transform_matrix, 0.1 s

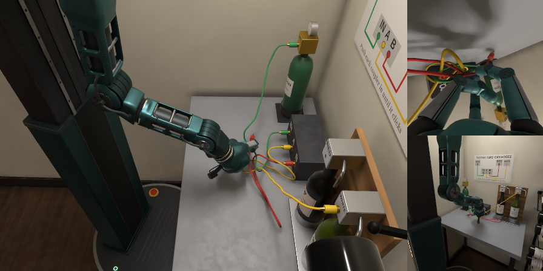R 373 143 823, 32 73 -60, -41 68 60, 15, tips 0 29 104, 8 5 147, -8 4 146. Base. Camera 458 -484 1636, -23 61 -76, 95 33 -3
matrix: -0.853 -0.413 0.317 0.373 -0.058 0.680 0.730 0.143 -0.518 0.605 -0.605 0.823; gripper: 0.015; thumb: 0.000 0.029 0.104; index: 0.008 0.005 0.147; middle: -0.008 0.004 0.146
base: 0.000 0.000 0.000

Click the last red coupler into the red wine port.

matrix: -0.870 -0.409 0.276 0.369 -0.081 0.670 0.738 0.133 -0.487 0.620 -0.615 0.845; gripper: 0.011; thumb: 0.000 0.028 0.104; index: -0.005 -0.003 0.138; middle: 0.005 -0.003 0.137
